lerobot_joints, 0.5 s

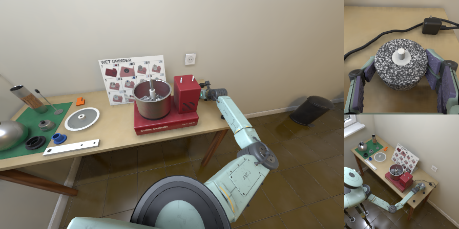R joints 57 72 -81 79 -105 39 -4, 980 -99 808, 76 32 -56, 38 -92 -1, 79. Torso joints 616. Base. Head 8 47. Camera 235 11 1345, 68 9 -73, 14 -99 0
{"j1.pos": 56.9, "j2.pos": 72.0, "j3.pos": -81.2, "j4.pos": 79.0, "j5.pos": -105.4, "j6.pos": 38.9, "j7.pos": -4.3, "grip.pos": 66, "t1.pos": 615.5, "forward.pos": 0.0, "left.pos": 0.0, "turn_left.pos": 0.0, "pan.pos": 7.9, "tilt.pos": 47.0}

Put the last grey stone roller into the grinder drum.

{"j1.pos": 57.2, "j2.pos": 75.3, "j3.pos": -80.2, "j4.pos": 80.0, "j5.pos": -102.2, "j6.pos": 41.9, "j7.pos": -9.4, "grip.pos": 56, "t1.pos": 615.6, "forward.pos": 0.0, "left.pos": 0.1, "turn_left.pos": 0.0, "pan.pos": 8.0, "tilt.pos": 47.0}
